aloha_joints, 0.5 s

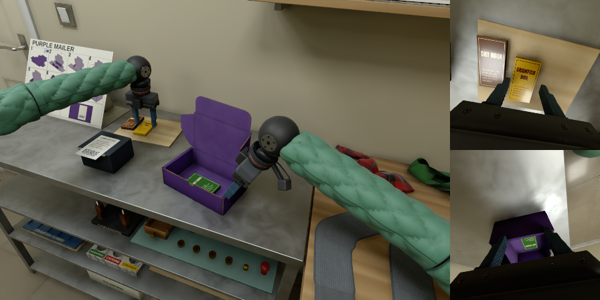R joints 86 36 -76 106 93 -78 -7, 763 -3 75, 10 41 -91, -97 23 0, 75. L joints 99 40 -98 59 96 -91 -157, 998 448 44, 0 0 -100, 9 -100 0, 60. Torso joints 471. Base. Camera 242 -136 563, 78 26 -57, 35 -94 5
[1.723, 0.704, -1.706, 1.021, 1.682, -1.590, -2.735, 0.55, 1.509, 0.631, -1.321, 1.849, 1.627, -1.353, -0.127, 0.68, 0.471, 0.000, 0.000, 0.000]

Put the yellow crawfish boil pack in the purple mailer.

[1.710, 0.704, -1.707, 1.022, 1.679, -1.575, -2.735, 0.55, 1.503, 0.626, -1.334, 1.847, 1.613, -1.353, -0.125, 0.68, 0.470, 0.000, 0.000, 0.000]
